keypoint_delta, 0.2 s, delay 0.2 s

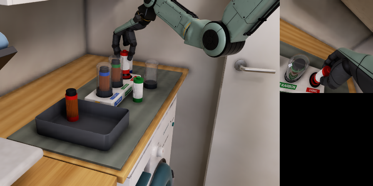R -50 331 1128, 0 100 0, -82 0 57, 27, tips 19 30 149, 31 76 150, 8 77 150, -13 52 68. Camera 474, 2 41 91, 100 -4 0

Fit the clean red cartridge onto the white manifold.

R500511500489500508513500491t502519495i498490497m499492497r500500500
